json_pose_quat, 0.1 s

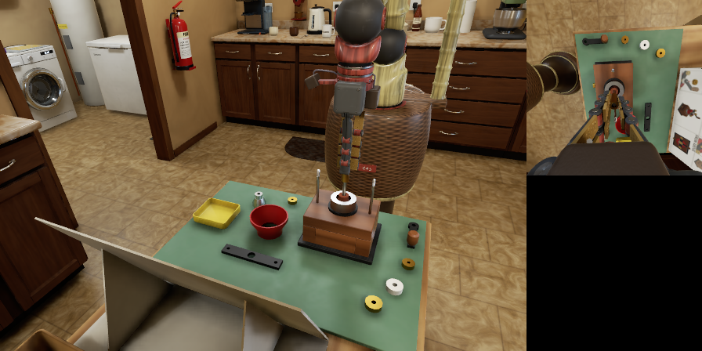R 629 -11 1051, 0 0 -100, 100 -5 0, 13. Camera 1267 78 1399, -79 -35 -51, -38 93 -5
{"arm": {"position": [0.629, -0.011, 1.051], "rotation": [0.002, 0.724, 0.689, -0.001], "gripper": 0.013}}

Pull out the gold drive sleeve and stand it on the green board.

{"arm": {"position": [0.629, -0.011, 1.086], "rotation": [-0.002, 0.725, 0.689, 0.000], "gripper": 0.008}}
